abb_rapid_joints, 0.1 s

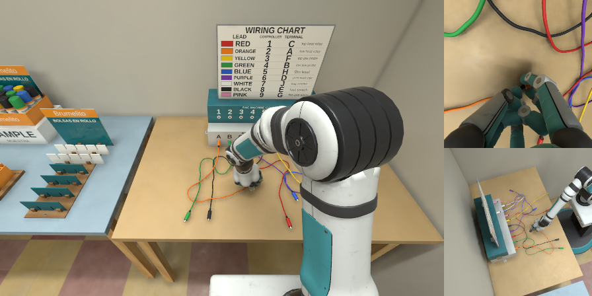R joints -18 20 123 -30 34 168, 517 74 853, 18 -24 -95, -59 -80 9, 22, tips 0 25 106, 20 -7 150, 12 18 149, 4 -10 125, 23 9 79. Torso joints 609. Base. Head 0 45. Camera 23 187 1557, 71 0 -71, 0 -100 0
MoveAbsJ [-17.8,20.1,123.1,-29.6,34.3,167.7], vmax, fine, tool0;
g_MoveTo 22.1;
Set_thumb [0.0,24.6,106.2];
Set_index [20.4,-7.4,149.5];
Set_middle [12.4,18.0,149.4];
Set_ring [4.4,-9.7,125.4];
Set_little [22.9,9.2,79.2];
Set_torso [608.5];
Set_base [0.0,0.0,0.0];
Set_head [0.1,45.0];

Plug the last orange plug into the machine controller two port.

MoveAbsJ [-17.8,20.3,123.1,-29.5,34.1,167.6], vmax, fine, tool0;
g_MoveTo 26.7;
Set_thumb [0.0,27.5,99.4];
Set_index [14.4,-3.4,149.5];
Set_middle [10.4,12.0,149.4];
Set_ring [11.4,-15.8,113.9];
Set_little [20.0,7.0,92.5];
Set_base [-0.1,0.0,0.0];
